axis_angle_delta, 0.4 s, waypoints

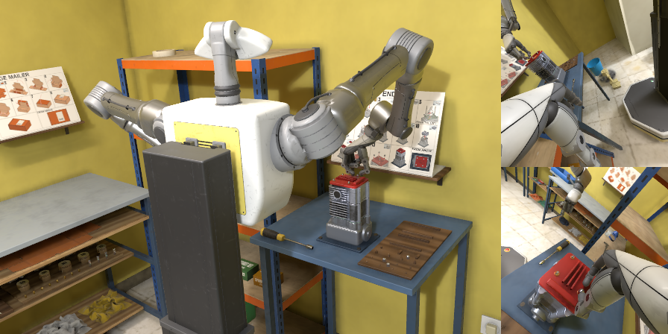R 617 -66 243, -3 -10 -99, -9 99 -10, 5, tips 17 35 123, 18 67 124, 7 47 80, -11 43 71. L 311 360 117, 0 0 -100, -30 95 0, 74, tips 9 10 133, 16 -112 134, 6 -47 81, -11 -43 72. Base. Camera -827 -788 817, 73 61 -31, 62 -78 -8

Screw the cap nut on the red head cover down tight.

right position: 0.0 -0.1 -0.2; rotation: 0.03 0.12 0.99 45.9; gripper: 0.5; thumb: 0.0 0.0 0.0; index: 0.0 0.0 0.0; middle: 0.0 0.0 0.0; ring: 0.0 0.0 -0.1
left position: 0.0 -0.1 0.0; gripper: 7.4; thumb: 0.0 0.0 0.0; index: 0.0 0.0 0.0; middle: 0.0 0.0 0.0; ring: 0.0 0.0 0.0
base: 0.0 0.0 0.0
